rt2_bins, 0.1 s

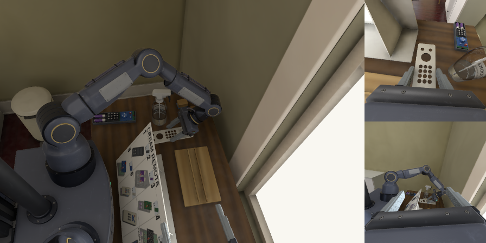R 378 -192 486, -5 99 -10, 97 7 22, 110. L 441 267 75, -70 -2 -71, -3 100 0, 57. Base. Camera 284 -318 1069, 18 53 -83, 97 -22 7

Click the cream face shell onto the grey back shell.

0 128 128 128 128 128 128 0 127 129 147 128 127 133 147 128 128 128
